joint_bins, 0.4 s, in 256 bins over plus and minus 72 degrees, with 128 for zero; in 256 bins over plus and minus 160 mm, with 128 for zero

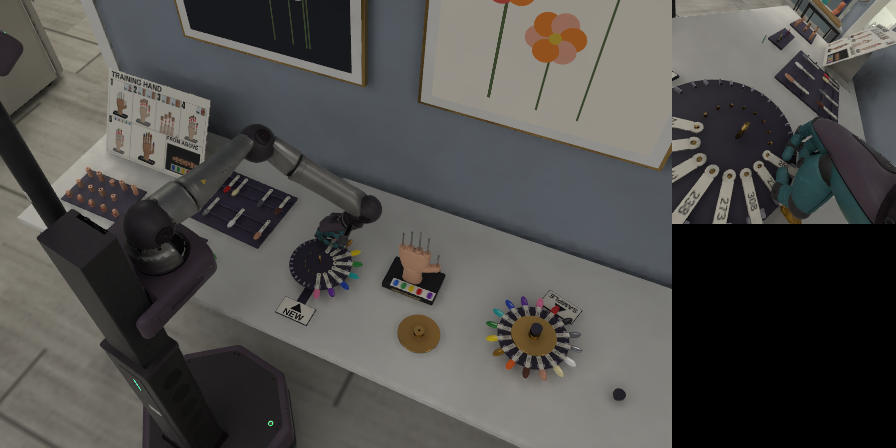R joints 5 92 -54 67 -96 -93 12, 483 -189 38, -2 0 -100, -14 99 0, 3, tips 18 33 106, 19 58 107, 7 45 63, -11 43 56, -22 42 51. Torso joints 814. Base. Camera -384 -880 1501, 50 39 -78, 57 -82 -4

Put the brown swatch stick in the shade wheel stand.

127 125 128 131 128 128 130 19 128 128 127 128 128 128 128 128 128 128 128 128 128 128 128 128 128 128 128
